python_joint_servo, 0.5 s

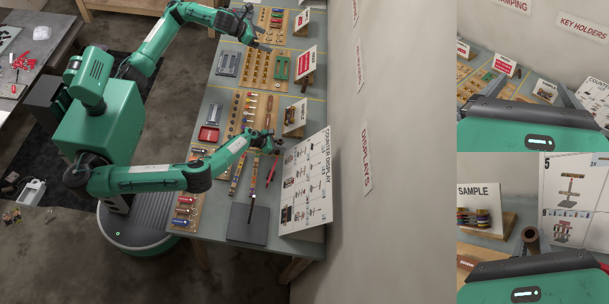R joints 95 -9 -122 65 36 -42 -83, 779 192 71, 81 30 -51, 35 -94 0, 23. L joints 130 68 -99 110 62 -81 -121, 627 449 448, 81 29 -51, 34 -94 0, 110. Torso joints 572. Base. Camera 651 -632 1299, -8 51 -85, 98 17 1
right.servo_j([1.665, -0.149, -2.124, 1.141, 0.635, -0.725, -1.448])
right.gripper.move(0.023)
left.servo_j([2.272, 1.193, -1.733, 1.921, 1.082, -1.414, -2.108])
left.gripper.move(0.110)
torso.move(0.572)
base.move(0.000, 0.000, 0.000)

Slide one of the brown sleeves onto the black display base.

right.servo_j([1.797, -0.079, -2.073, 1.277, 0.743, -0.799, -1.494])
right.gripper.move(0.000)
